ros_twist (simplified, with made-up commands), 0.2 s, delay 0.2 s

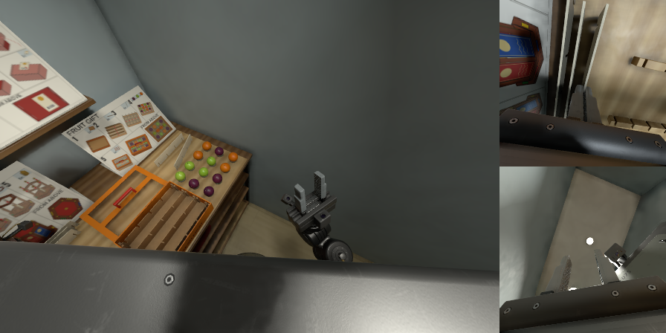R 286 -109 481, 18 30 94, -56 82 -15, 40. L 151 809 57, 0 -1 -100, -43 -90 1, 2. Base. Camera 121 4 783, 56 3 -83, 5 -100 0

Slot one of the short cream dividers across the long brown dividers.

right_twist: {linear: {x: 0.000, y: 0.000, z: 0.000}, angular: {x: 0.00, y: 0.00, z: 0.00}}
right_gripper: {position: 0.040}
left_twist: {linear: {x: 0.000, y: -0.012, z: 0.166}, angular: {x: 0.00, y: 0.00, z: 0.00}}
left_gripper: {position: 0.000}
cmd_vel: {linear: {x: 0.000, y: 0.000}, angular: {z: 0.00}}
